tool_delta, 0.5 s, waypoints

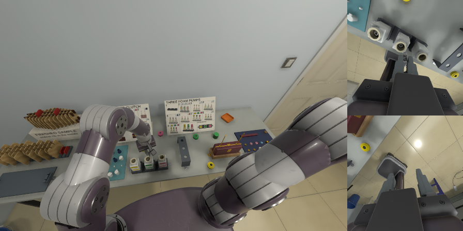R 436 610 204, 1 100 0, 90 0 -44, 53. L -150 698 363, 0 100 0, 91 0 42, 11. Base. Camera 911, 0 72 69, 100 0 0

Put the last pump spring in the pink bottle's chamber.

R500500500500500499500 L473567521499499500498 B500500500
